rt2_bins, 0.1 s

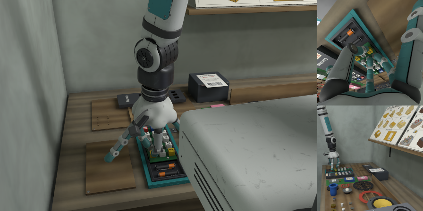R 444 182 869, 12 1 -99, 99 -4 12, 22, tips 0 -19 147, 111 -37 131, 11 15 147, -11 15 147, -110 -36 131. Base. Camera -133 320 1289, 86 -23 -46, -25 -97 0

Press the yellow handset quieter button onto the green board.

0 128 128 128 128 128 128 219 128 128 128 128 128 128 128 128 128 128 128 128 128 128 128 128 128 128
